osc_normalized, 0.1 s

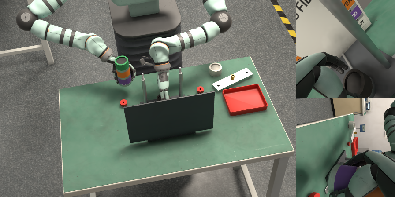R 364 -149 93, 61 4 -79, 0 100 6, 49, tips 12 7 105, 18 69 105, 3 68 105. L 481 -6 74, 0 0 -100, -100 1 0, 58, tips 13 -4 104, 18 -75 106, 3 -75 105. Base. Camera 1727 -168 1479, -66 5 -75, 17 98 -8

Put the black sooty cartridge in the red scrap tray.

[0.000, 0.000, 0.000, 0.000, 0.000, 0.000, 0.16, 0.000, 0.000, 0.000, 0.000, 0.000, 0.000, 0.000, 0.000, 0.000, 0.000, 0.005, -0.035, 0.000, 0.000, 0.000, -0.24, 0.000, -0.012, 0.000, 0.000, 0.018, 0.000, 0.000, 0.016, 0.000, 0.000, 0.000, 0.000]
